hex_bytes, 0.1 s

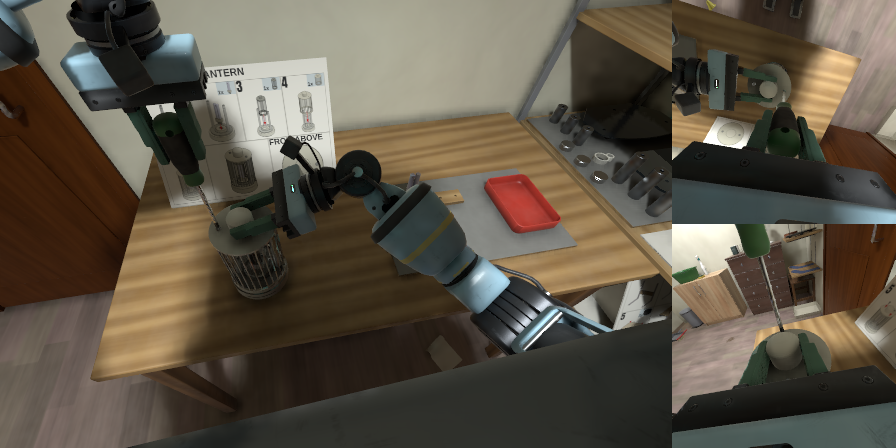R -159 393 313, -93 30 -18, -19 1 98, 40. L -194 245 307, 0 100 -1, -98 -1 -21, 32. Base. Head -12 52. Camera 1339, 0 79 61, 100 0 0

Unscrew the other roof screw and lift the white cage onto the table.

800800800800800800FD27FD80781C8038036BBFF9800800800800800
